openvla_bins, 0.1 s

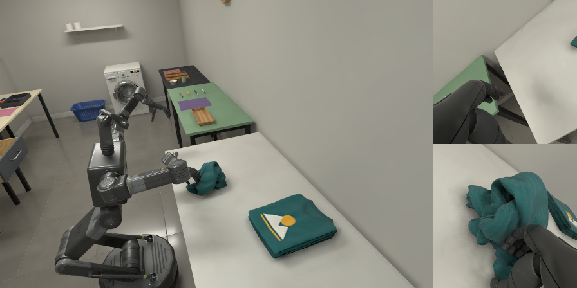R -143 238 1608, 17 86 49, 98 -12 -14, 48, tips 15 15 124, 21 78 125, 4 78 125, -12 79 122, -28 81 109. L -391 -179 1811, 7 87 50, -96 20 -21, 96, tips 15 12 123, 21 -106 124, 4 -106 125, -13 -107 122, -28 -104 102. Base. Camera 1817, -7 -86 -50

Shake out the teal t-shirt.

128 128 128 128 128 128 126 128 129 128 127 127 128 128 126 128 128 128 128 128 127 128 128 128 128 128 128 128 255 128 128 128 128 128 128 128 128 128 128 128 128 128 128 128 128 128 128
